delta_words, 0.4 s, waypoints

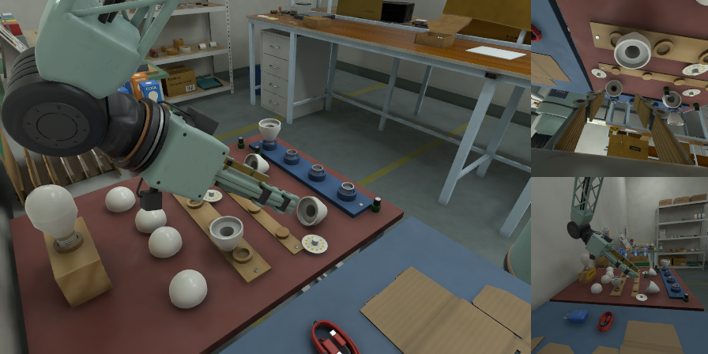R 9 338 447, 64 65 41, -58 6 81, 75. Base. Camera 436, 0 57 82, 100 0 0

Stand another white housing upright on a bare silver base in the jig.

R right 6 down 8 near 15 tipaway 1 tipright 3 B500500500
